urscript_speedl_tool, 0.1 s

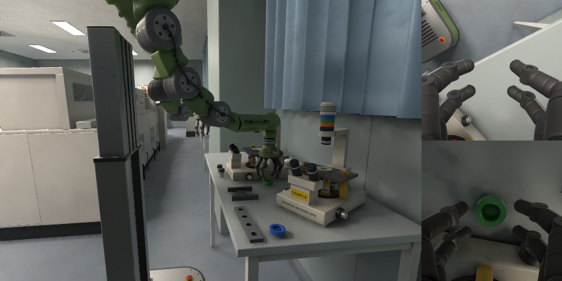R 269 349 1004, 0 100 0, -93 0 -36, 54, tips 18 -35 146, 18 35 146, -18 35 147, -18 -35 146. L -56 204 1449, 0 100 0, 40 0 92, 42, tips 19 29 146, 18 -29 146, -18 -29 146, -18 29 147. Base. Camera 1195, 0 17 99, 100 2 0

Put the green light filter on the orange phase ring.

speedl(in_tool([-0.008, -0.004, 0.001, 0.00, 0.00, 0.00]), a=5) # right
rq_move(145) # right
set_thumb([0.000, 0.000, 0.000]) # right
set_index([0.000, 0.000, 0.000]) # right
set_middle([0.000, 0.000, 0.000]) # right
set_ring([0.000, 0.000, 0.000]) # right
speedl(in_tool([0.000, 0.000, 0.000, 0.00, 0.00, 0.00]), a=5) # left
rq_move(171) # left
set_thumb([0.000, 0.000, 0.000]) # left
set_index([0.000, 0.000, 0.000]) # left
set_middle([0.000, 0.000, 0.000]) # left
set_ring([0.000, 0.000, 0.000]) # left
set_base([0.000, 0.000, 0.00])
